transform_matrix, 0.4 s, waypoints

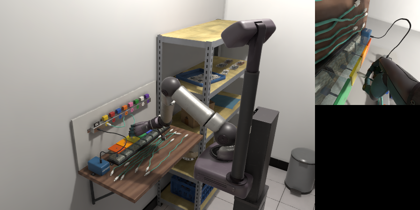R 668 -19 980, 92 -2 -40, 4 100 2, 0, tips 18 36 105, 19 51 108, 7 44 63, -10 41 57, -22 41 51. Base. Camera -328 1153 1854, 51 -76 -41, -83 -56 0
matrix: -0.402 0.036 0.915 0.668 0.035 0.999 -0.024 -0.019 -0.915 0.023 -0.403 0.980; gripper: 0.000; thumb: 0.018 0.036 0.105; index: 0.019 0.051 0.108; middle: 0.007 0.044 0.063; ring: -0.010 0.041 0.057; little: -0.022 0.041 0.051
base: 0.000 0.000 0.000

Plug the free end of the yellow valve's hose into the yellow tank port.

matrix: -0.412 0.041 0.910 0.663 0.033 0.999 -0.029 -0.023 -0.911 0.018 -0.413 0.959; thumb: 0.020 0.055 0.095; index: 0.023 0.032 0.093; little: -0.021 0.041 0.051
base: 0.000 0.001 0.000
